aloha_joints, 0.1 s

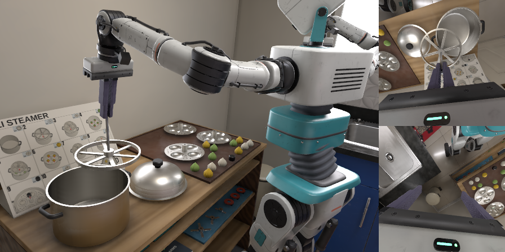R joints 147 76 -109 118 -59 115 -113, 300 -350 396, 0 0 -100, 34 94 0, 128. L joints 74 113 -58 90 98 -94 -4, 265 664 314, 20 5 -98, -28 96 -1, 8. Torso joints 397. Base. Camera -519 868 558, 80 -51 -33, -52 -85 5
[1.283, 1.979, -1.020, 1.579, 1.710, -1.646, -0.065, 0.06, 2.566, 1.318, -1.895, 2.067, -1.026, 2.009, -1.964, 1.00, 0.397, 0.000, 0.000, 0.000]

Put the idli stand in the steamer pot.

[1.299, 2.022, -1.057, 1.432, 1.710, -1.650, -0.247, 0.00, 2.564, 1.320, -1.897, 2.069, -1.028, 2.008, -1.965, 1.00, 0.397, 0.000, 0.000, 0.000]
